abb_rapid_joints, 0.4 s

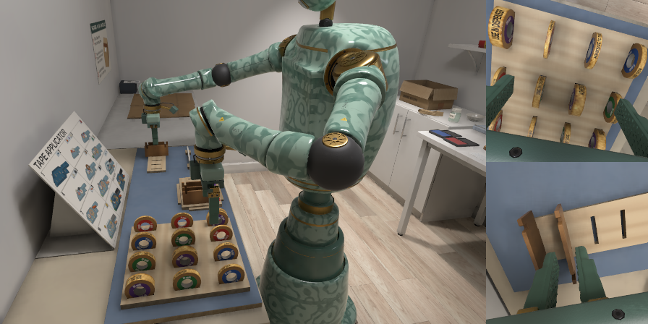R joints 68 36 -67 57 99 -101 46, 576 -345 96, 0 -1 -100, -5 100 -1, 20. L joints 65 60 -70 118 110 -112 96, 399 276 170, 0 0 -100, -6 100 0, 110. Torso joints 382. Base. Camera 448 948 602, -16 -89 -43, -99 17 4
T_ROB_R: MoveAbsJ [67.7,35.9,-66.7,56.8,98.6,-100.6,45.8], vmax, fine, tool0;
T_ROB_R: g_MoveTo 19.9;
T_ROB_L: MoveAbsJ [64.9,59.7,-69.8,118.3,110.3,-111.6,95.6], vmax, fine, tool0;
T_ROB_L: g_MoveTo 110.0;
Set_torso [381.5];
Set_base [0.0,0.0,0.0];

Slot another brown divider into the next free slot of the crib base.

T_ROB_R: MoveAbsJ [65.5,33.4,-66.4,51.6,95.9,-96.0,41.7], vmax, fine, tool0;
Set_base [0.1,0.0,0.0];
